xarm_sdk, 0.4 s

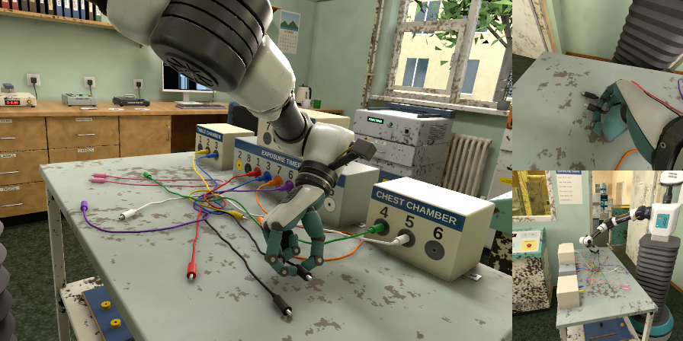R 89 -622 824, -38 -23 -90, -48 88 -2, 0, tips 18 35 106, 18 57 108, 6 43 63, -10 41 57, -22 41 52. Base. Camera -369 -572 1109, 96 5 -27, 8 -99 8
arm.set_servo_cartesian([88.5, -622.1, 823.6, -178.8, -26.4, -151.7])
arm.set_gripper_position(0)
arm.move_thumb(18.0, 35.2, 105.7)
arm.move_index(18.5, 57.1, 107.6)
arm.move_middle(6.4, 43.5, 63.5)
arm.move_ring(-10.1, 40.9, 57.1)
arm.move_little(-21.5, 40.8, 51.9)
base.move(0.0, 0.0, 0.0)

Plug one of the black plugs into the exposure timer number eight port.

arm.set_servo_cartesian([175.1, -545.6, 837.5, -167.5, -26.8, -173.6])
arm.set_gripper_position(5)
arm.move_thumb(20.8, 57.8, 90.8)
arm.move_index(23.5, 35.5, 92.4)
arm.move_middle(6.4, 45.5, 62.7)
arm.move_ring(-10.0, 42.7, 55.8)
arm.move_little(-21.5, 41.7, 51.0)
